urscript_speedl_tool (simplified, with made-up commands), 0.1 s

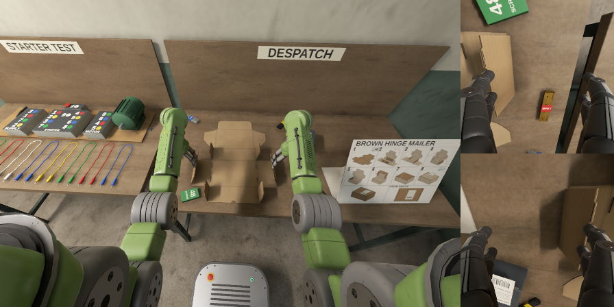R 273 660 450, 15 99 0, -99 15 2, 126, tips 18 -74 147, 18 75 146, -18 71 147, -18 -74 147. L -235 659 462, -15 99 0, -99 -15 2, 126, tips 18 74 147, 18 -71 148, -18 -72 147, -18 74 147. Base. Camera 1561, 0 80 61, 100 0 0

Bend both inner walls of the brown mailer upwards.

right: speedl(in_tool([0.002, -0.149, -0.042, 0.00, 0.00, 0.00]), a=5)
right: rq_move(0)
right: set_thumb([0.000, 0.000, 0.000])
right: set_index([0.000, 0.000, 0.000])
right: set_middle([0.000, 0.000, 0.000])
right: set_ring([0.000, 0.000, 0.000])
left: speedl(in_tool([-0.001, 0.149, -0.042, 0.00, 0.00, 0.00]), a=5)
left: rq_move(0)
left: set_thumb([0.000, 0.000, 0.000])
left: set_index([0.000, 0.000, 0.000])
left: set_middle([0.000, -0.012, 0.000])
left: set_ring([0.000, 0.000, 0.000])
set_base([0.000, 0.000, 0.00])
